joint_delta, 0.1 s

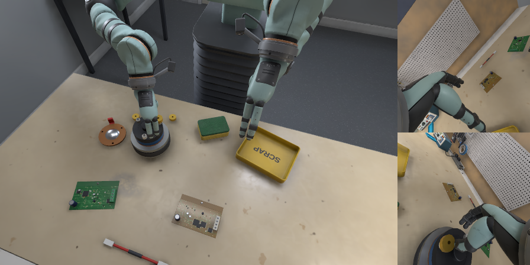R joints 53 43 -47 100 65 -77 55, 549 -117 863, 0 0 -100, 90 44 0, 31, tips 7 17 104, 18 60 105, 4 60 105. L joints 53 -9 6 106 43 -145 61, 548 119 1011, 0 0 -100, -100 0 0, 81, tips 13 10 103, 18 -89 104, 3 -90 105. Torso joints 242. Base. Camera 851 104 1353, -54 -17 -82, -32 95 2

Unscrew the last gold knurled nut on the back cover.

R503489495504492491517494t508507500i500500500m499500500 L500498501502500498500500 B500500500
